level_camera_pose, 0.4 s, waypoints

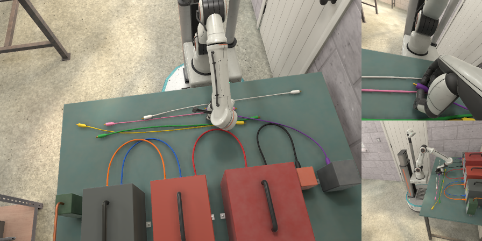R 58 1222 580, -23 97 7, 29 1 96, 5, tips 25 46 153, 26 83 156, 9 61 105, -14 57 94, -30 55 85. Base. Camera 2021, -7 92 40, 100 7 0
R514806395477597507529501596005t500500500i500500500m500500500r500500500l500500500 B500500500

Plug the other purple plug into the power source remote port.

R514806395477597507529500596000t500508499i501492497m500500497r500500497l501500497
